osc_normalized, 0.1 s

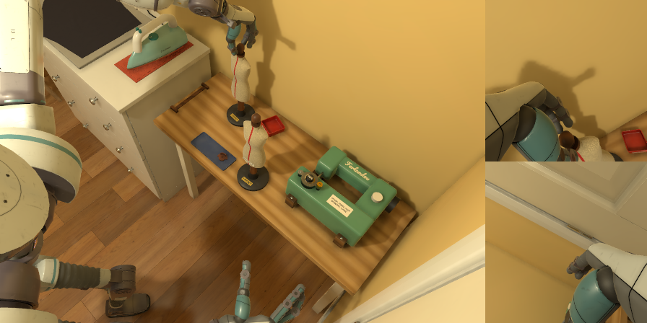R 641 -83 1022, 50 86 12, 86 -51 1, 119, tips 21 -14 152, 30 130 154, 6 130 155. L 638 652 1125, 0 -1 -100, -76 -65 1, 37, tips 21 -29 153, 34 -87 155, 9 -87 154. Base. Camera 544 -291 1930, 6 52 -85, 99 -10 0

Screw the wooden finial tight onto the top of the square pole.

[0.000, 0.000, 0.000, 0.000, 0.000, 0.000, -1.00, 0.000, 0.000, 0.000, 0.000, 0.000, 0.000, 0.000, 0.000, 0.000, 0.000, 0.000, 0.000, 0.001, 0.004, 0.285, 0.37, 0.000, 0.000, 0.000, 0.000, 0.000, 0.000, 0.000, 0.000, 0.000, 0.000, 0.000, 0.000]
